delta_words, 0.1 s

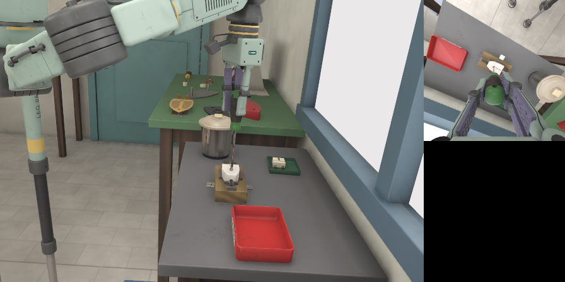R 69 203 793, 0 100 0, -45 0 89, 28. Base. Camera 1123, 2 35 94, 100 -6 0

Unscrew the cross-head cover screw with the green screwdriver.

R right 1 away 1 cw 26 close 9 B500500500
